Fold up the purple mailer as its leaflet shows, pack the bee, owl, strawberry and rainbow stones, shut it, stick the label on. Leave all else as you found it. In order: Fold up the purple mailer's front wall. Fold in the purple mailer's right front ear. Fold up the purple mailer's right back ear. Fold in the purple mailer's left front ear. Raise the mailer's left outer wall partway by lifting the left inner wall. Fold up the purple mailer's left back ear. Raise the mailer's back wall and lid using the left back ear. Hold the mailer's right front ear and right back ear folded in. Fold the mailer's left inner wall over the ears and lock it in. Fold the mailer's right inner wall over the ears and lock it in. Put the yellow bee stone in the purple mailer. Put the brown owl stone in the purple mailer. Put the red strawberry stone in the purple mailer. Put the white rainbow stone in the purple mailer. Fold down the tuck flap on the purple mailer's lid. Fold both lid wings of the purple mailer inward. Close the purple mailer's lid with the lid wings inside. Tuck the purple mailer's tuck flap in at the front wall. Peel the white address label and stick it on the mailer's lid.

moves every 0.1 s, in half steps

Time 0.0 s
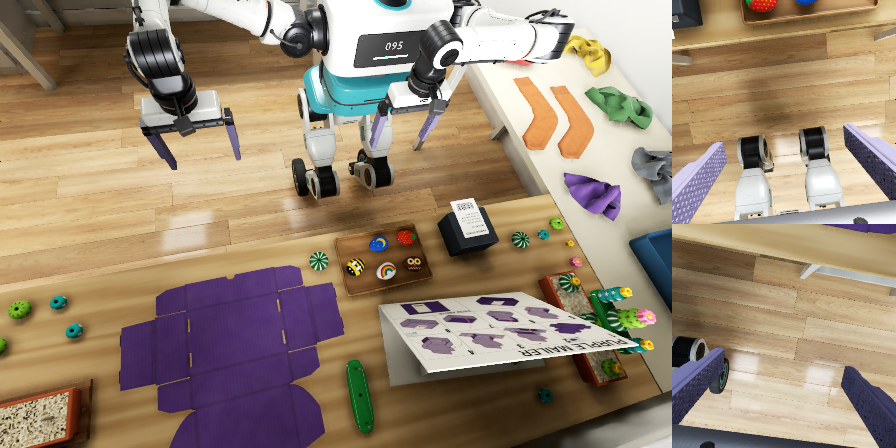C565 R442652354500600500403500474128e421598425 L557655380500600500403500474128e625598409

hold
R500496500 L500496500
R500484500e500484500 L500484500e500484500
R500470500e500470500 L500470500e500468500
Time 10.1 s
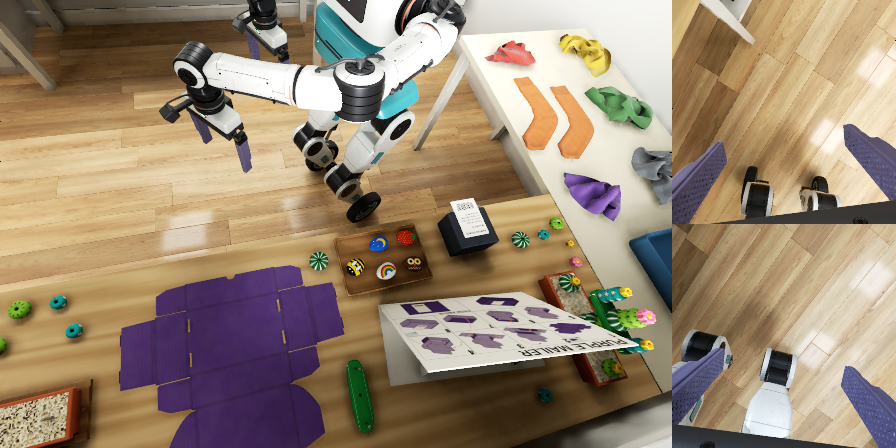C565 R468677450500600500433500574128e421618508 L447672373500600500420500560128e520595355

B503500499
B510500504
B520500506
B530500509
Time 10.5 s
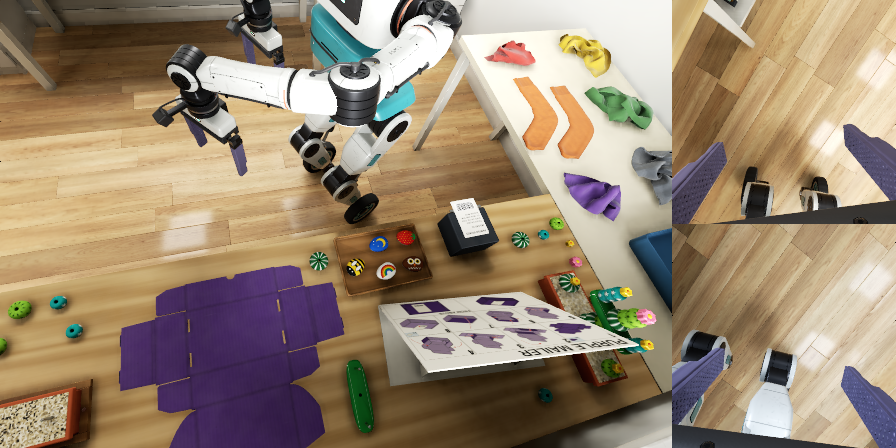C565 R464677446500600500432500574128e418618505 L443672369500600500419500559128e517595352

B539500512
B547501514
B554501516
B560501518
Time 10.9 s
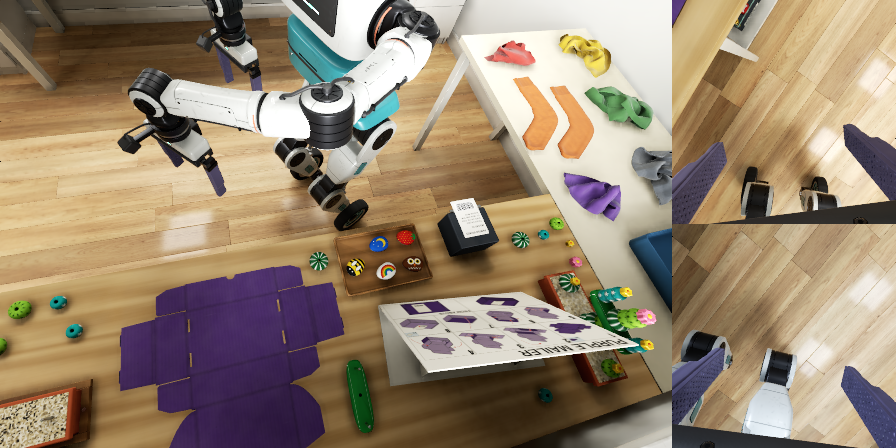C565 R448677429500600500429500570128e400618488 L431672351500600500417500555128e506595340

B564501520
L502500499 B567501521
L502500499 B568501521
B567502520
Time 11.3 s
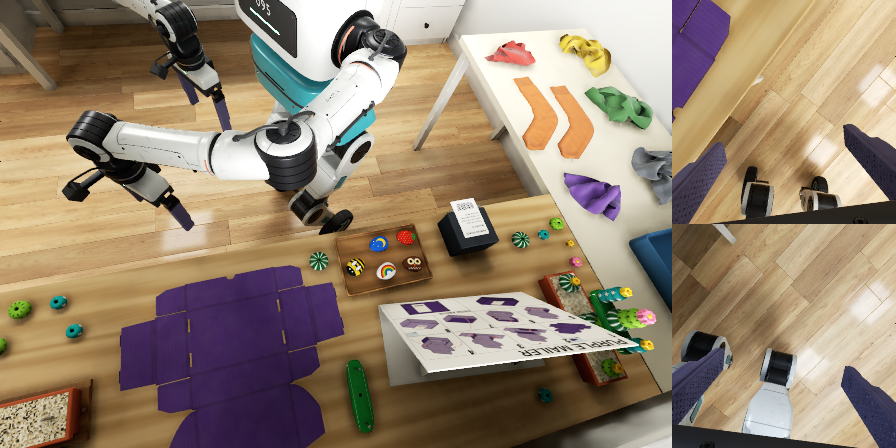C565 R427677405500600500425500566128e377618461 L415672326500600500413500550128e492595320

B565502520
B562501519
B558501518
L498500501 B552501516
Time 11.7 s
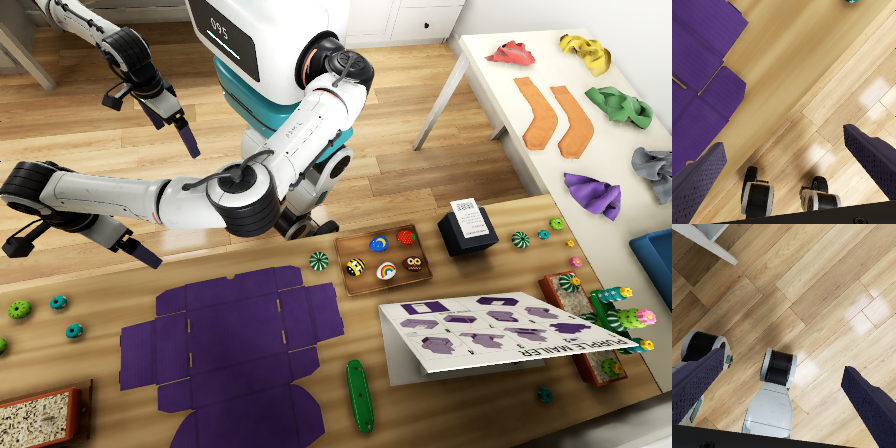C565 R410677383500600500421500561128e356618435 L403672303500600500411500545128e479595300

B544500513
B535500511
B527500508
B517500505
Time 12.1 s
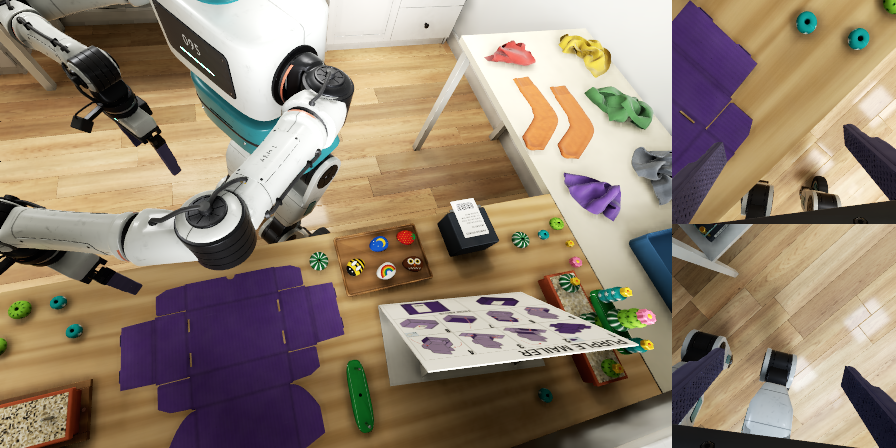C565 R401677370500600500419500559128e344618419 L396672290500600500409500542128e471595289

B507500503
B501500506
B501500516
B502500529
